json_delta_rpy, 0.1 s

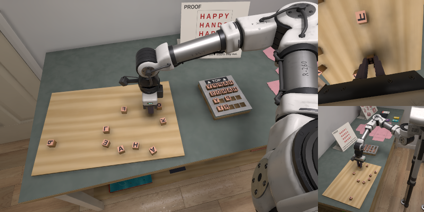R 628 148 35, -1 0 -100, 98 -18 -1, 19. Base. Camera 244 208 612, 55 -13 -83, -24 -97 0

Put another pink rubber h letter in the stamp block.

{"arm": {"position": {"x": 0.1, "y": -0.1, "z": 8.2}, "grip": 0.00}}
